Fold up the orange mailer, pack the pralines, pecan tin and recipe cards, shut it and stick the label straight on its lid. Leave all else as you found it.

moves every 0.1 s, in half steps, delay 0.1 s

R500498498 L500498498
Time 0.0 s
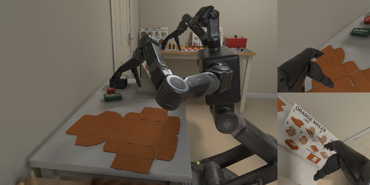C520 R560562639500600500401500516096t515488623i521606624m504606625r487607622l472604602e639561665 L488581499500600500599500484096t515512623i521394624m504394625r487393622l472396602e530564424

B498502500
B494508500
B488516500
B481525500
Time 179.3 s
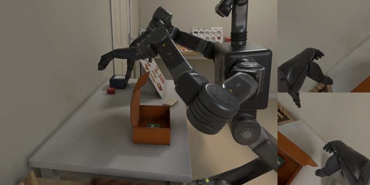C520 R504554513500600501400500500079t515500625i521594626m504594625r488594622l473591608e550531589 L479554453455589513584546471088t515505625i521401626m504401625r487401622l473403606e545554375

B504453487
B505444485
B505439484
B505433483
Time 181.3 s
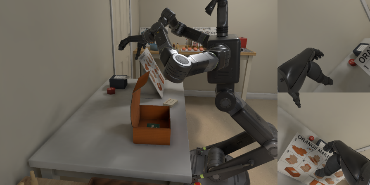C520 R523554615500600500401500516079t515500625i521594626m504594625r488594622l473591608e579531679 L489554560458589519578546458088t515505625i521401626m504401625r487401622l473403606e542554469

L472464505495508491500
L441434507492516482500
L420418519488520477500
L413426531488520477500
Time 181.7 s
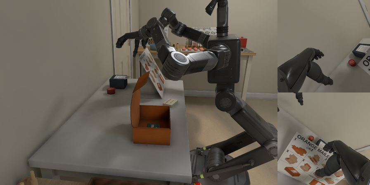C520 R523554615500600500401500516079t515500625i521594626m504594625r488594622l473591608e579531680 L482546561466592518578538451088t515505625i521401626m504401625r487401622l473403606e536549477

L412448546489518479500
L412474557489516480500
L419510567488514483500
L432542574489512487500
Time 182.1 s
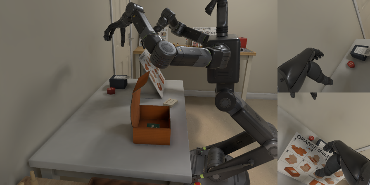C520 R523554615500600500401500516079t515500625i521594626m504594625r488594622l473591608e579531680 L465538570483598514576522439088t515505625i521401626m504401625r487401622l473403606e527542498

L446570573489510487500
L458582571490508489500e484514577
L469592565492506490500e486520566
L476596561492506490500
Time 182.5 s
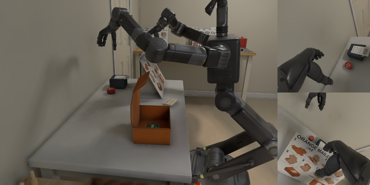C520 R523554615500600500401500516079t515500625i521594626m504594625r488594622l473591608e579531679 L456551584493599508573510433088t515505625i521401626m504401625r487401622l473403606e523543514

L483602556493504492500
L489602554494502494500
L494604551494500496500
L496604546494500496500
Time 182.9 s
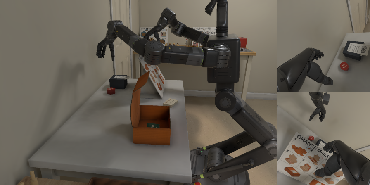C520 R523554615500600500401500516079t515500625i521594626m504594625r488594622l473591608e579531680 L453571594499600504572503430088t515505625i521401626m504401625r487401622l473403606e522550524

L499606542497498497500
L501608542497496499500e500544532
L505606539498494501500
L507606534498492501500
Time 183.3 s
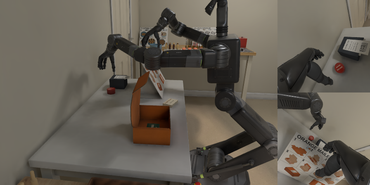C520 R523554615500600500401500516079t515500625i521594626m504594625r488594622l473591608e579531680 L452592603501600501573499431088t515505625i521401626m504401625r487401622l473403606e522559530

L511608532499490503500
L510604528499490504500
L509568520
L504528507
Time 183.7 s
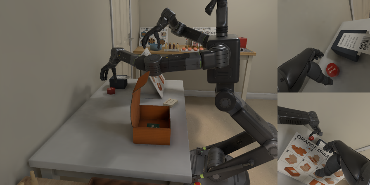C520 R523554615500600500401500516079t515500625i521594626m504594625r488594622l473591608e579531680 L453612609500600500577500436088t515505625i521401626m504401625r487401622l473403606e523568534

hold
hold
hold
L502496499
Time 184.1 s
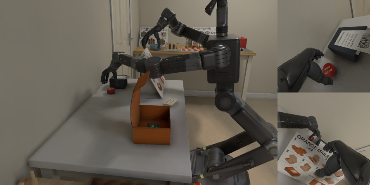C520 R523554615500600500401500516079t515500625i521594626m504594625r488594622l473591608e579531680 L453614609500600500577500436088t515505625i521401626m504401625r487401622l473403606e523569533

hold
L501494497
L503494497
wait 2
L502498499
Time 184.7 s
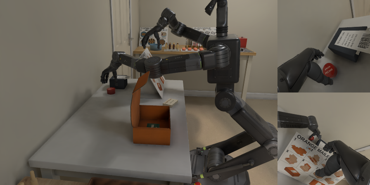C520 R523554615500600500401500516079t515500625i521594626m504594625r488594622l473591608e579531680 L453613609500600500577500436088t515505625i521401626m504401625r487401622l473403606e523569533

hold
L502506499t500496500i500505500m500506500r500504500l500505502
L501520496500498500500
L499534492t500496500r500504500l499505502
L499540490t500496500i500504500m500505501r500504500l499506501
L499536492t500496500i500504500m500505501r500504500l499504500
